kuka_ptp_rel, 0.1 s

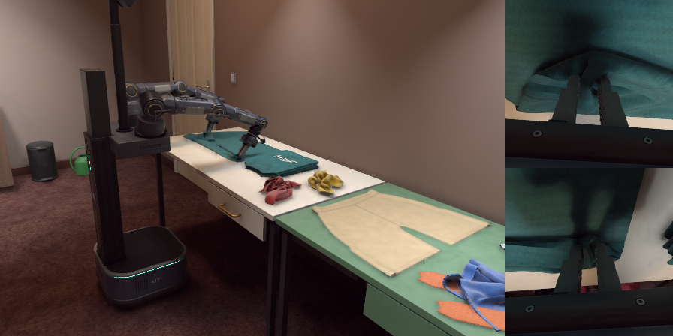R joints 8 95 4 14 -26 108 -1, 551 -238 810, -62 -1 -78, 1 -100 0, 14. L joints 8 87 1 20 -22 95 0, 602 255 830, -41 0 -91, 1 -100 0, 19. Torso joints 588. Base. Camera -593 -2051 1491, 53 78 -33, 83 -56 2

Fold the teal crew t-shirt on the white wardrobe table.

R: PTP_REL {A1 -0.11, A2 -5.11, A3 0.16, A4 8.69, A5 0.15, A6 -5.22, A7 2.18}
R: GRIP(45.9)
L: PTP_REL {A1 -0.27, A2 -4.25, A3 -0.01, A4 7.23, A5 -0.02, A6 -4.15, A7 1.56}
L: GRIP(45.7)
